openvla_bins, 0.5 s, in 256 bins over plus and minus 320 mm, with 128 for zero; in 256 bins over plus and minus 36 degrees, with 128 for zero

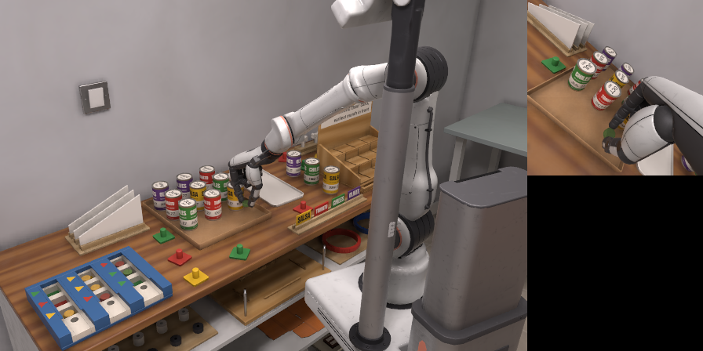R -55 71 1522, -2 88 47, -75 -32 57, 7, tips 21 44 177, 22 83 179, 9 62 99, -14 58 88, -30 57 79. Base. Camera 820, 0 -90 -44

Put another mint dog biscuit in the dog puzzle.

104 140 100 128 133 131 0 128 128 128 128 128 128 128 128 128 128 128 128 128 128 128 128 128 128
